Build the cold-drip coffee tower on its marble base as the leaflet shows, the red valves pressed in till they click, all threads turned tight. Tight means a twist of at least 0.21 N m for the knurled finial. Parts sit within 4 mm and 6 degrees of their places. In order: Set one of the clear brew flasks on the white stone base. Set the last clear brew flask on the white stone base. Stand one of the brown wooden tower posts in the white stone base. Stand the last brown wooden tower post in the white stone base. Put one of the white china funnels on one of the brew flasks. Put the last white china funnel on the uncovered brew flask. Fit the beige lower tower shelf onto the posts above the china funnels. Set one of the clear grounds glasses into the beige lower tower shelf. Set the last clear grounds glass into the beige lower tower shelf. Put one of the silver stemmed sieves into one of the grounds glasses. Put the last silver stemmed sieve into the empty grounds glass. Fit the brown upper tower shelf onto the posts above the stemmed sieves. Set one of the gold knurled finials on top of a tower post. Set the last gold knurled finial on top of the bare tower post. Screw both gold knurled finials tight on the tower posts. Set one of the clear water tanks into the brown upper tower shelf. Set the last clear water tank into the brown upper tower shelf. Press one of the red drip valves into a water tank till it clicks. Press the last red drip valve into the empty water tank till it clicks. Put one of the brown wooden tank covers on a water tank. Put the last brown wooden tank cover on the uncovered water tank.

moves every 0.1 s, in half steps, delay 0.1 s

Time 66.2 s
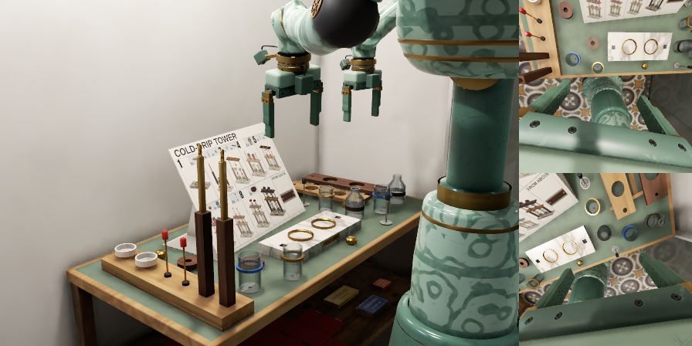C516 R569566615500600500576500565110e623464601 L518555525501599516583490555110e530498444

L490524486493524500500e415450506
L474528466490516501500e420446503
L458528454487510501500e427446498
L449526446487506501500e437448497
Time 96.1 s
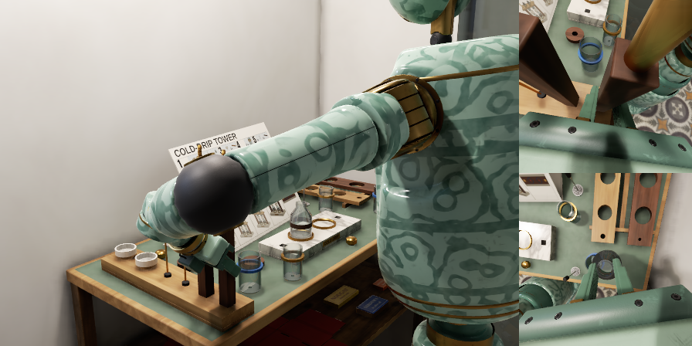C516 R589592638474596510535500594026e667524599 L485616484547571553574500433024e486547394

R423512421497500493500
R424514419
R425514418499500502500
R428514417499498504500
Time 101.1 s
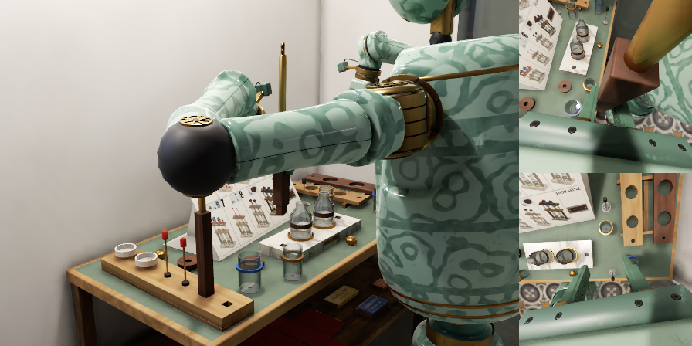C516 R567570622481598511552500586055e647537613 L513570502546573551574500433024e479537402

R540480559498508496500 L547496600
R530490541499506497500 L548500598499498502500
R517498525499504497500 L547500597
R507500512 L544502598
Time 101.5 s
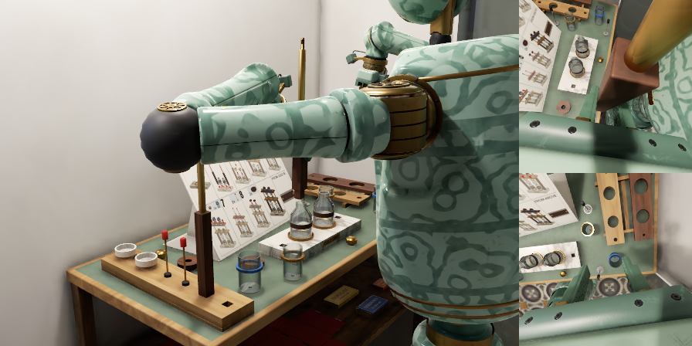C516 R575566635485598510557500582055e650535611 L524569523545574550574499433024e469537429

L543504599
L543504599499498502500e512486617
L542504601e521486614
L542504601e528494607
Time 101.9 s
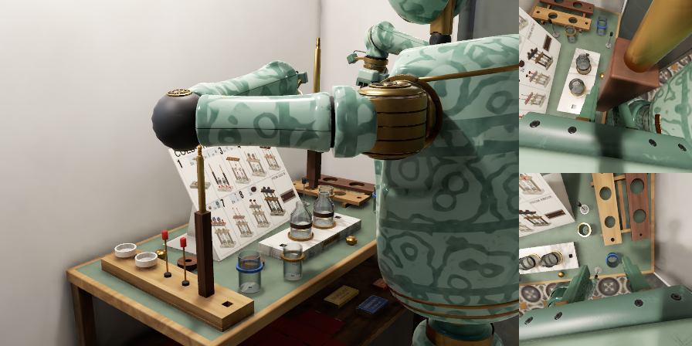C516 R576566636486599510557500582055e650535611 L533570543545575549575499434024e469535455

L539506602
L536508602
L534510601
L532514602
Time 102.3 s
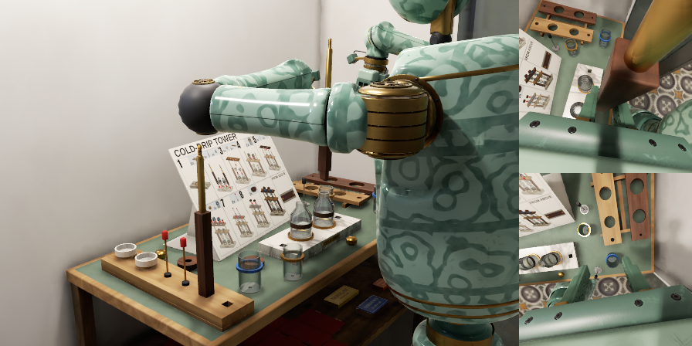C516 R576566636486599510557500582055e650535611 L542571565544575549575499434024e477535478

L529516602504498501500
L523522603506496499500
L516530601507496497500
L511554586507498497500
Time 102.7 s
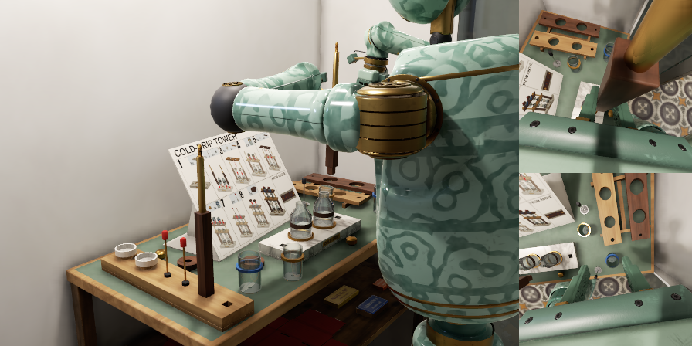C516 R576566636486599510557500582055e650535611 L549575586545574550575499434024e489538495

L510576566507498497500
L509596542
L507602519
L507596504e520552499
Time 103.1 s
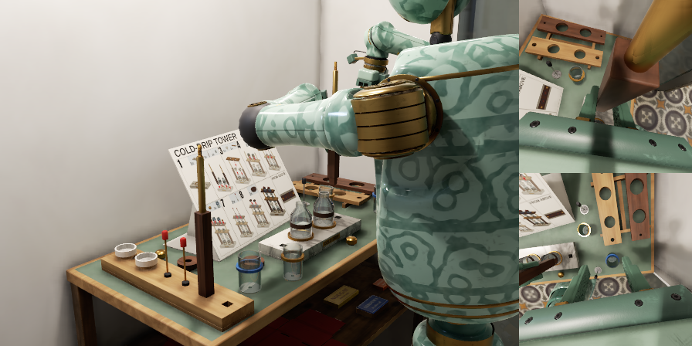C516 R576566636486599510557500582055e650535611 L552589601546572552576499435024e501550504

L505584496502498501500e513542494
L503560495e509532494
L501538496e505522496
L501518496e503510499
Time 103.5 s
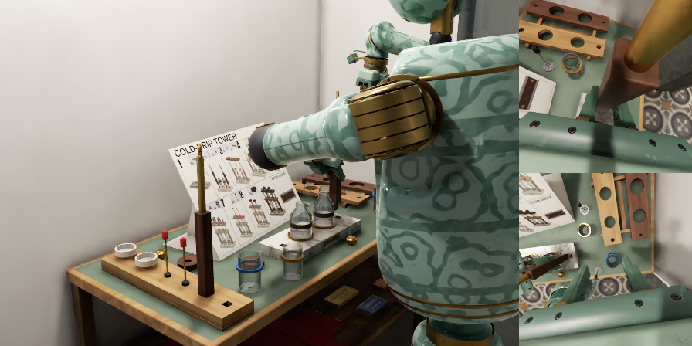C516 R576566636486599510557500582055e650535611 L554606601546571554576500436024e505560503

hold
hold
hold
L504500501
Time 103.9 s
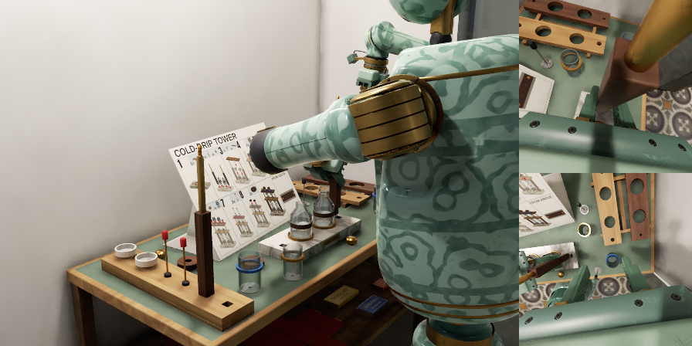C516 R576566636486599510557500582055e650535611 L554608601545571554576500436024e505561503

L509500501500502500500
L513500502
L512502500500502500500
L507506500
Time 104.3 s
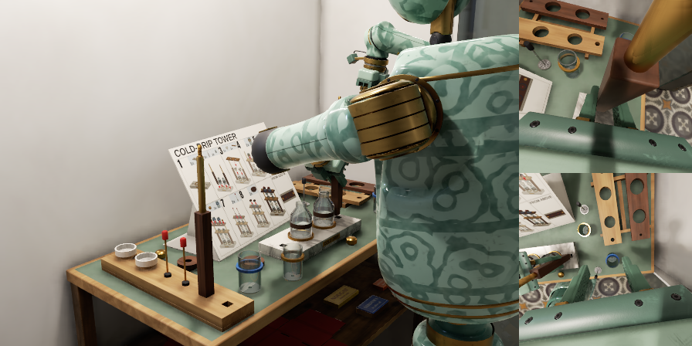C516 R576566636486599510557500582055e650535611 L556609601546571553576500435024e507561504

L503510499
L501512498
L501514498
L501520498
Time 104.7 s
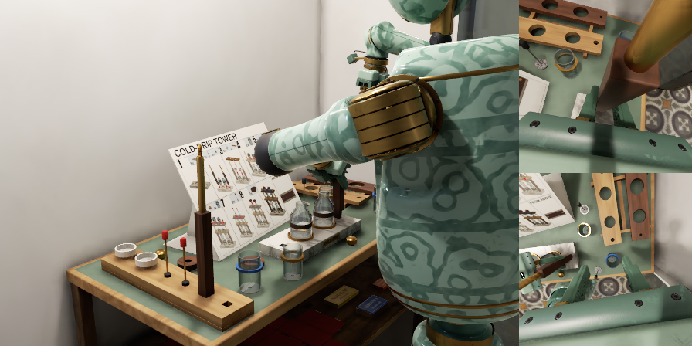C516 R576566636486599510557500582055e650535611 L556611601546571553575499434024e507562504

L501526498
L501520498
L500510500
L498504499
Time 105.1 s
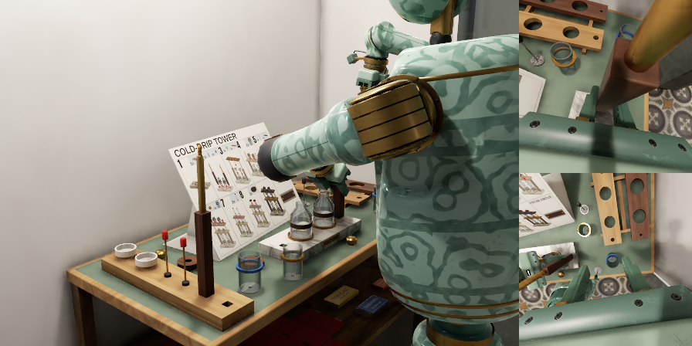C516 R576566636486599510557500582055e650535611 L557616601546571553575499434024e509565504

hold
hold
L500504500500500500523
hold
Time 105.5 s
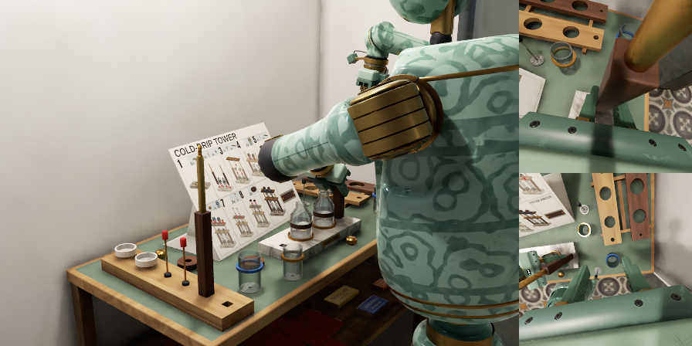C516 R576566636486599510557500582055e650535611 L556616601547571553575499434024e509565504

hold
hold
L499498497
L494490491
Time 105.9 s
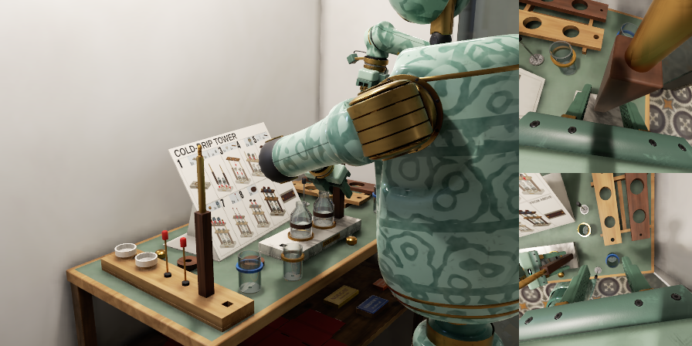C516 R576566636486599510557500582055e650535611 L557616601547571553575499434047e509566504

L488480485
L480460475
L473440468
L479414477e452448486
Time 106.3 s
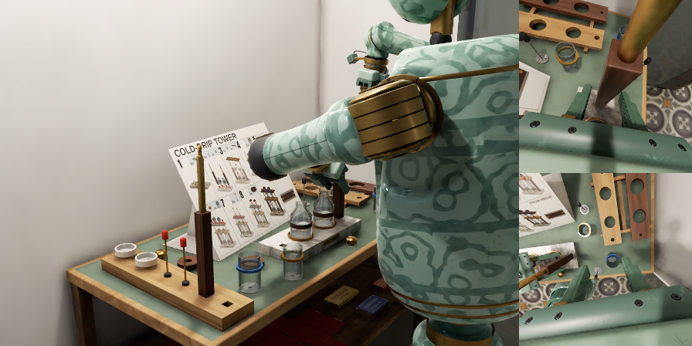C516 R576566636486599510557500582055e650535611 L553611598546571553576500435047e504564501

L491394492e468434498
L497386498e478428505
L493384496
L485386490501502498500
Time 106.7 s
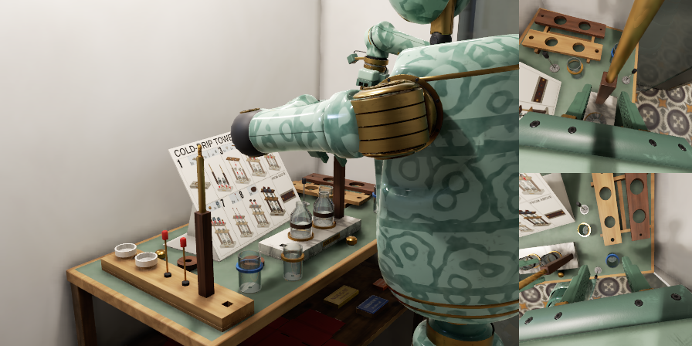C516 R576566637486599510557500582055e650535611 L550586595546571553576500435047e495547500

L476392482
L461406468
L444426454501500498500
L432452436
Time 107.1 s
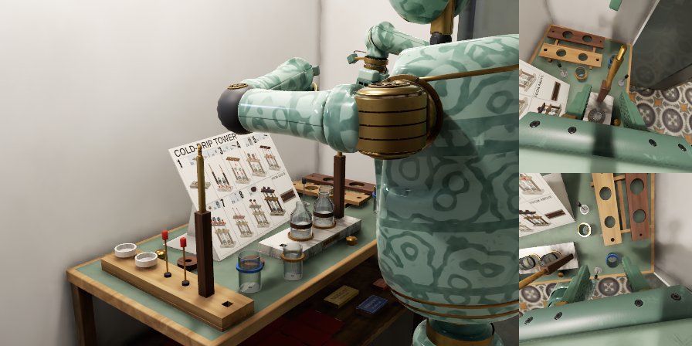C516 R576566636486599510557500582055e650535611 L544568591547571553575500434047e490539496

L426472423
L426480416e444496414
L428482413e449496407
L430484409500502500500e457498405
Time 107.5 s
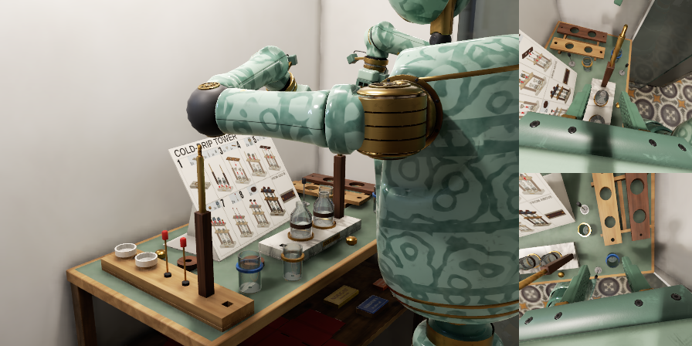C516 R576566636486599510557500582055e650535611 L528562575547570554576500435047e478537480

L434486407e463502402
L435486405e471502402
L435486405e478502402
L437486406e485500402
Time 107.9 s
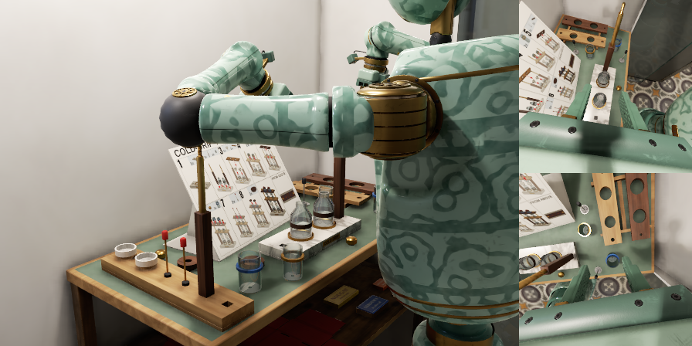C516 R576566636486599510557500582055e650535611 L514558555547570554575501434047e470536460

L440486406
L439486403
L439486403
L439488403
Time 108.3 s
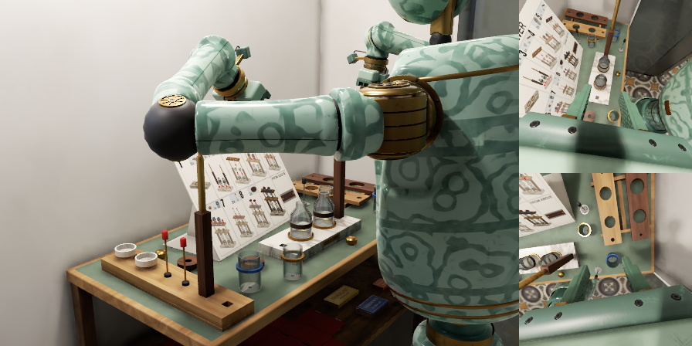C516 R576566636486599510557500582055e650535611 L501555536547570554575501434047e468537439

L439486403497502501500
L439486403
L441486404
L439490403
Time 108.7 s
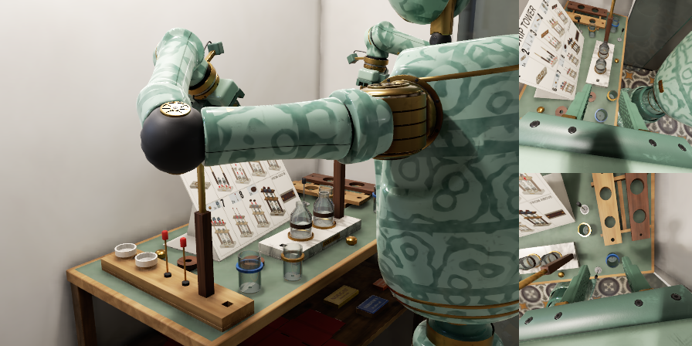C516 R576566636486598510557500582055e650535611 L488552516547570554575500434047e471536420

L440492406e527488436
L453498426
L467504445497500501500
L472508455
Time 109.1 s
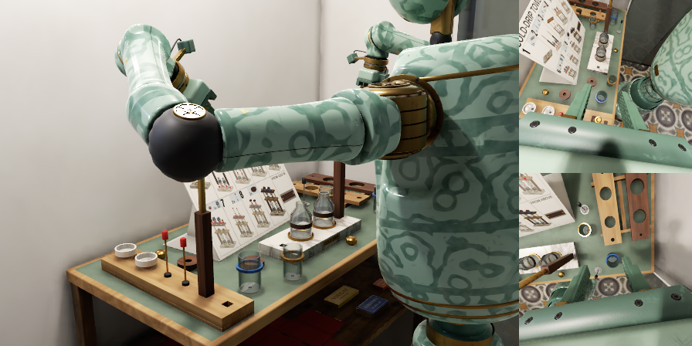C516 R576566636486598510557500582055e650535611 L477550498547570553575500433047e477535406

L472508458e508524488
L470522452e509546487
L460550441e516552479
L459576442497500501500e521546475
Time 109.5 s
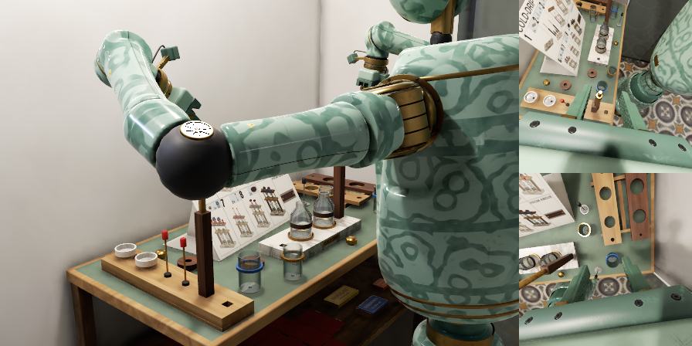C516 R576566636486599510557500582055e650535611 L471554489547570553575500434047e479539402

L470594459e521532475
L484608480
R502500501 L494612498
L501612510
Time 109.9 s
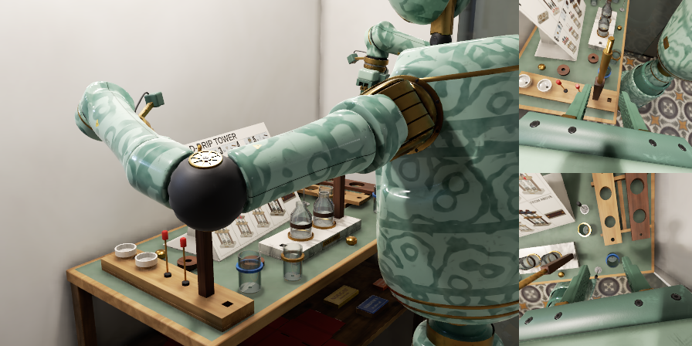C516 R576566636486599510557500582055e650535611 L465574482547571553575499433047e484547397

L506612516
L508606517499500502500
L507594514
L505572510
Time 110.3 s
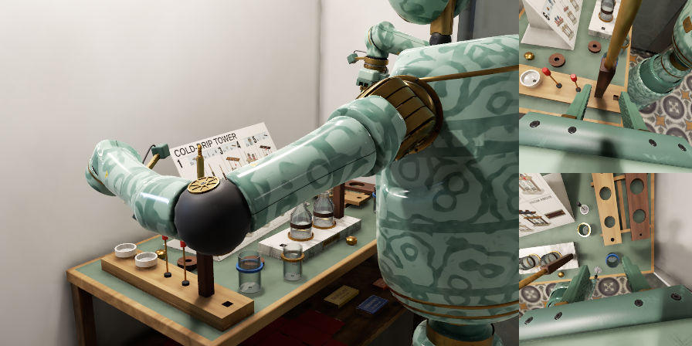C516 R576566636486599510557500582055e650535611 L467597485548571552574499433047e485556398

L505548508
L502526504
hold
hold
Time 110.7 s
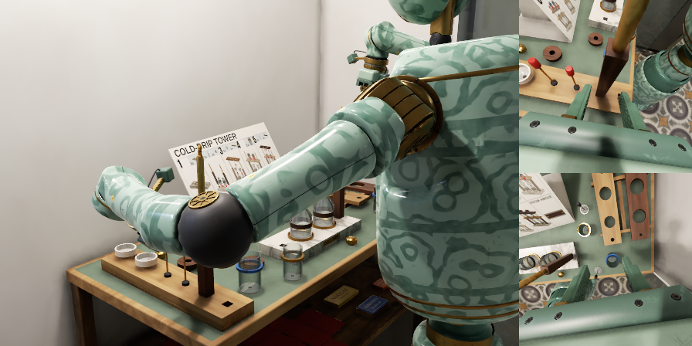C516 R576566636486599510557500582055e650535611 L467606487547571552575499433047e485561400

hold
L500500500
hold
L506506506
L510514514502500501500
L520528525
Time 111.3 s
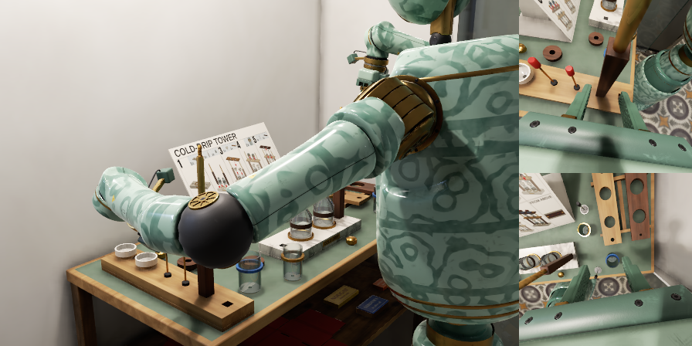C516 R576566636486599510557500582055e650535611 L467607487547571552575499433047e485561400

L525536531
L523534527
L517524518
L512514510
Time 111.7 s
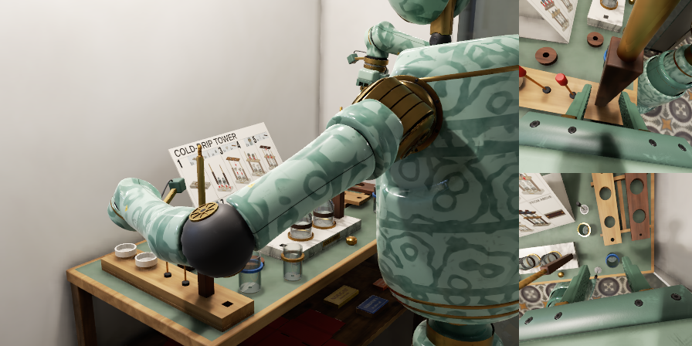C516 R576566636486599510557500582055e650535611 L472614493547571553575500433047e486566403

L507508507
hold
hold
L501500498500500500460
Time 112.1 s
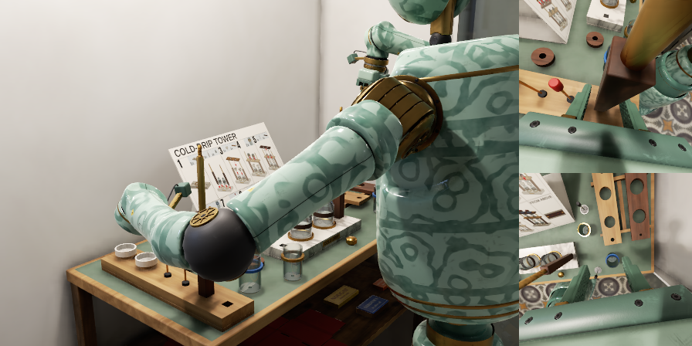C516 R576566636486599510557500582055e650535611 L473616494547571553575500433047e486567404

L501500498500502500460
L500500500500502500465
hold
hold
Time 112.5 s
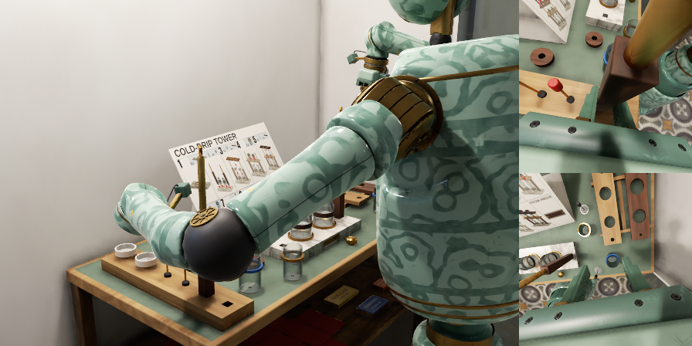C516 R576566636486599510557500582055e650535611 L474616494548571552574500433024e486567404

hold
L500490500
L500478500
L500464500
L503458502
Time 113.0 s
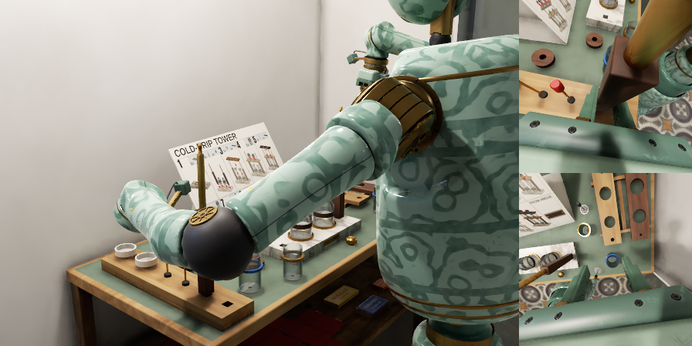C516 R576566636486599510557500582055e650535611 L473614494547571552574500433024e485567404

L502450516499500502500
L503448533
L511454557496498502500
L520466575495498504500
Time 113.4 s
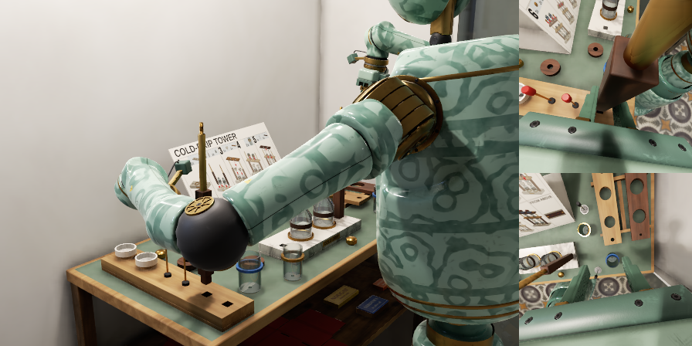C516 R576566636486599510557500582055e650535611 L474604498547572552574500433024e483564406

L530482586494498506500
L536498588494500506500
L543506588496500507500
L550508588497498505500
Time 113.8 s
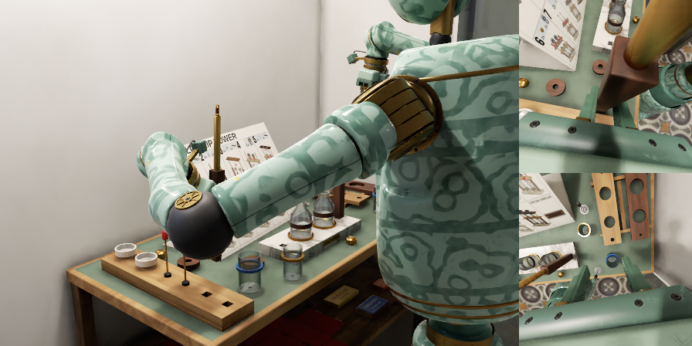C516 R576566636486599510557500582055e650535611 L479601515544576548575499433024e478567419

L557508585
L564508582
L570510576504498498500
L576510571505498496500
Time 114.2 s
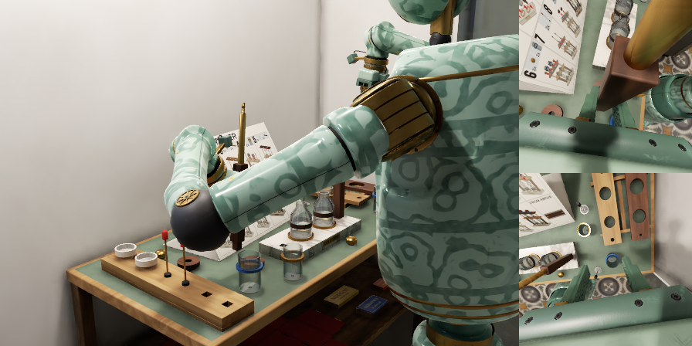C516 R576566636486599510557500582055e650535611 L491603533542578547575500434024e477571436

L579510561506498494500
L577510555509498494500
L569512548510498492500
L558514540509500494500
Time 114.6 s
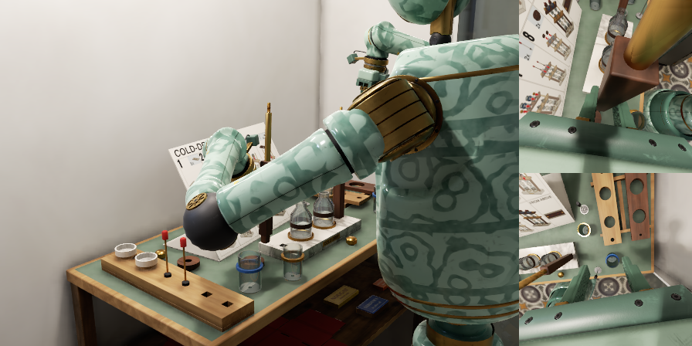C516 R576566637486599510557500582055e650535611 L508605548544574551576500435024e481578449

L539514528505500496500
L522512517
L510508507
hold
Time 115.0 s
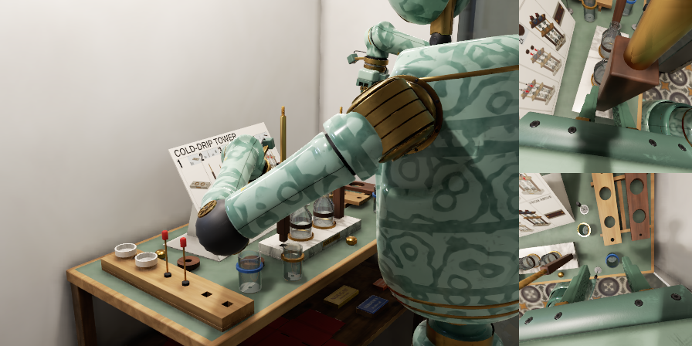C516 R576566637486599510557500582055e650535611 L516608554546571553576500435024e484581453

hold
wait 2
L498500499500502500500
L496500499
L494502501500504500500
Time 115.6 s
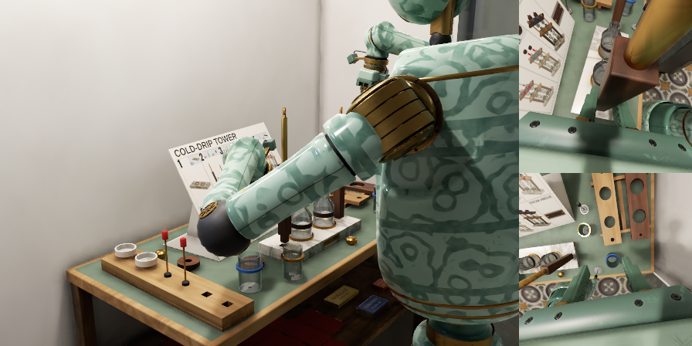C516 R576566636486599510557500582055e650535611 L516608554546571553576500435024e484581453

L494506501
L497508501
L501510498
L501512498
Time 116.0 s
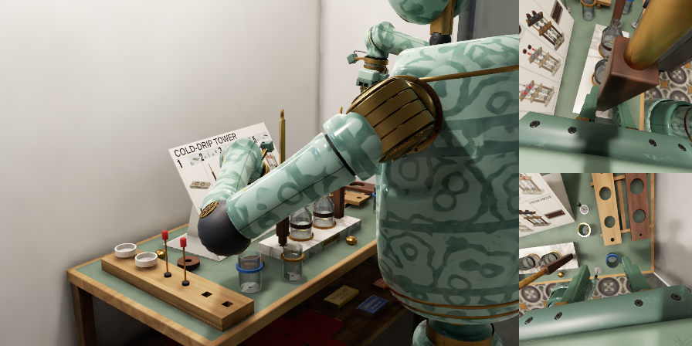C516 R576566637486599510557500582055e650535611 L515610554547571552575500434024e484582453

L499516497
L498520499
L499524497
L499518497
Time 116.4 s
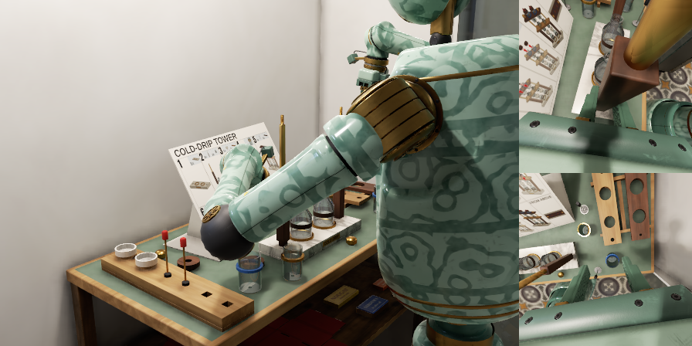C516 R576566637486599510557500582055e650535611 L515613554547570553575500434024e486584453

L499512497
hold
hold
L499502497499500502523
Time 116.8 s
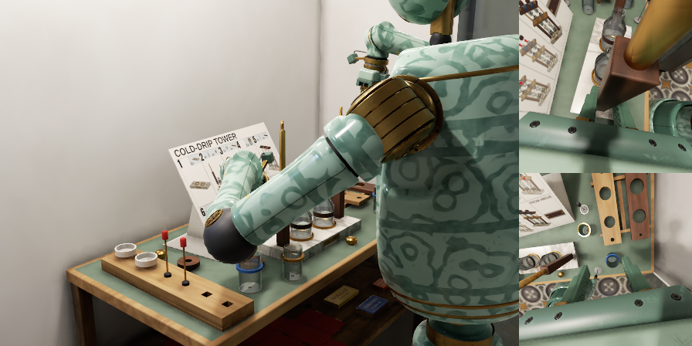C516 R576566637486599510557500582055e650535611 L515616554547570553575500434024e487585452

hold
hold
hold
L500496500
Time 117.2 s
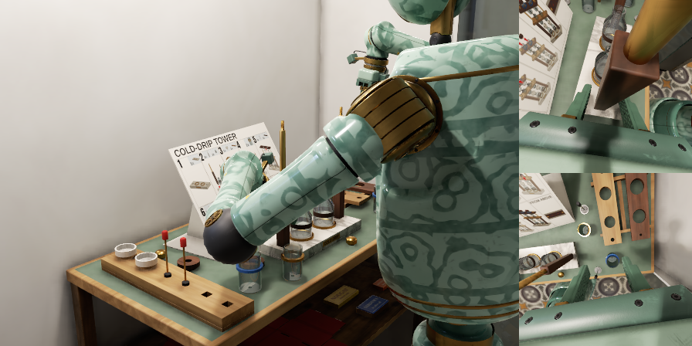C516 R576566636486599510557500582055e650535611 L515616554547571553575500434047e486585452

L496490495
L490482486
L480468475
L468454465
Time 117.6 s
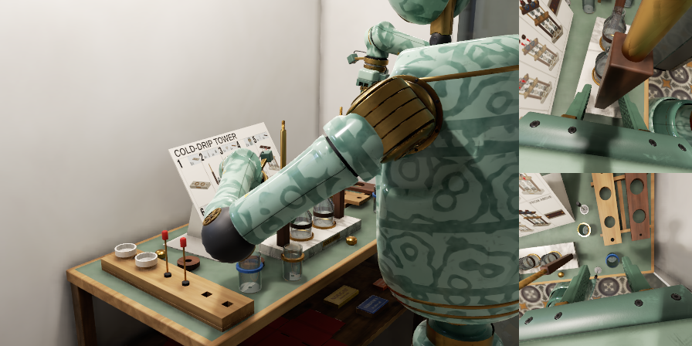C516 R576566637486599510557500582055e650535611 L513614552547571553575500434047e484583450

L452448452
L439450444500500500526
L429452440
L425454439499498497500
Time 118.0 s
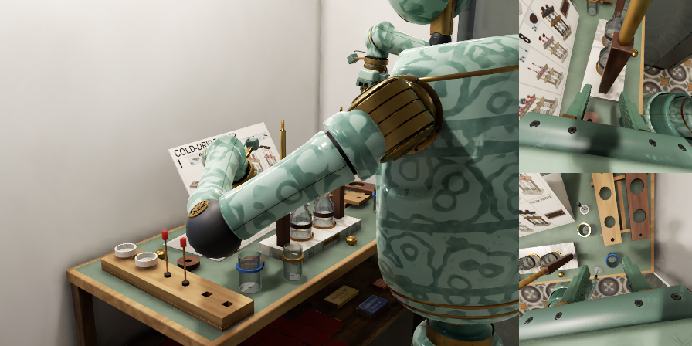C516 R576566636486599510557500582055e650535611 L504604543546571553575500434055e480577442

L422454444501496498500
L420456448500494500500
L415460452500492500500
L409464460501488498500
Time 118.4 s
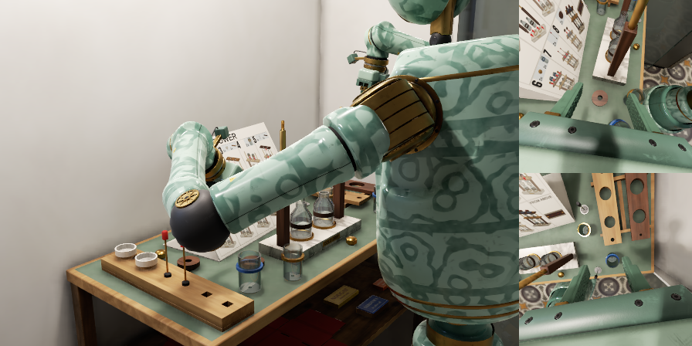C516 R576566636486599510557500582055e650535611 L486594530544571555578500437073e476567429

L401474472501482498500
L397482486501476498500
L394494498500472500500
L391504506499472502500
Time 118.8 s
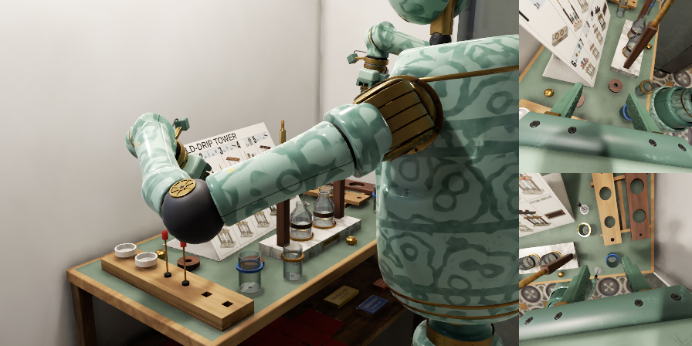C516 R576566636486598510557500582055e650535611 L467589525539570560584499446073e475564427

L391516510498474503500
L395526511495478504500
L406542513492484505500
L420558513490490505500
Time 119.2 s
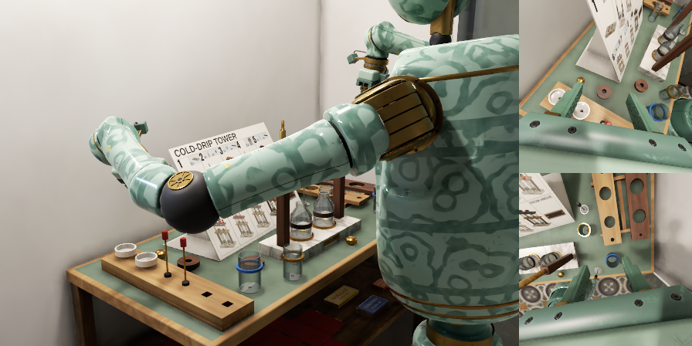C516 R576566636486598510557500582055e650535611 L442593527526572565593499463073e473562438

L450580503488494507500
L478594493490498505500
L502592487
L511576486
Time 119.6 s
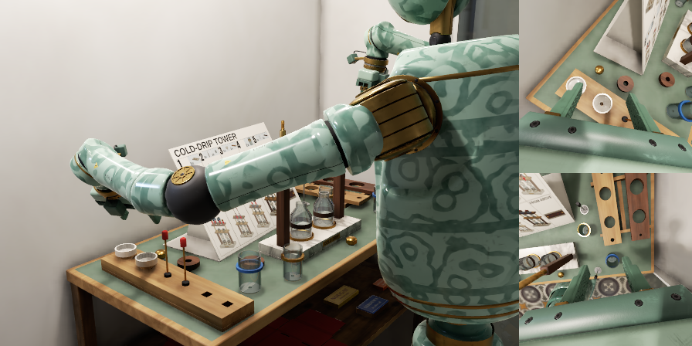C516 R576566637486599510557500582055e650535611 L433607528523576561594499466073e474565445

L512552489
L510532492499498502500
L505514496
hold
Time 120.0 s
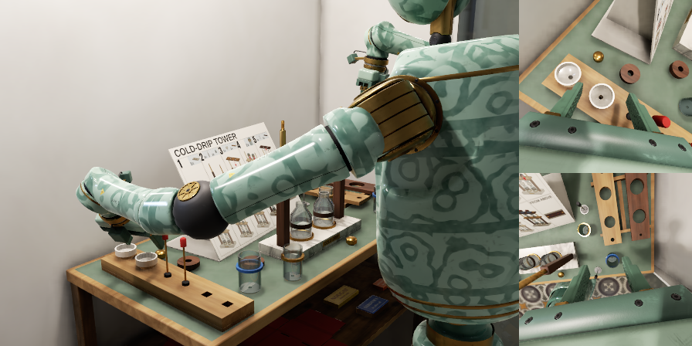C516 R576566636486599510557500582055e650535611 L435620526522577560594499466073e476570444

hold
L501508503
L499518504502502501500
L500532507
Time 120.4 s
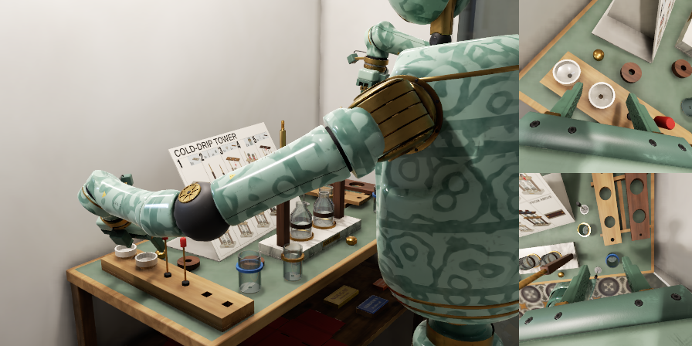C516 R576566636486599510557500582055e650535611 L435621526522577560594500466073e477571444

L500542507
L500538507
L502526504
L502514501499500502500
